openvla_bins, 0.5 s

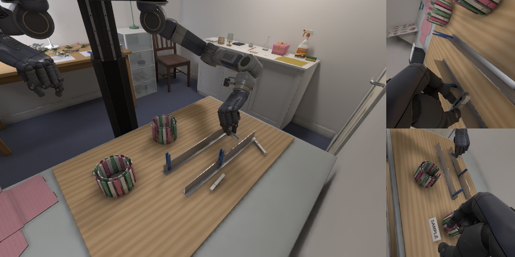R -377 -96 461, -4 79 62, 100 -1 7, 14, tips 15 26 124, 15 68 125, 7 44 74, -10 41 66, -21 39 59. L 135 9 628, 17 96 23, 84 -26 47, 1, tips 15 -35 124, 16 -59 125, 7 -44 67, -10 -42 60, -21 -41 54. Base. Camera 473, 4 -79 -61

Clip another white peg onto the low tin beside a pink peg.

128 128 128 128 128 128 39 128 128 128 128 128 128 128 128 128 128 128 128 128 128 128 61 95 174 126 154 149 0 128 127 128 128 130 128 128 127 126 127 127 126 128 127 127 128 128 128
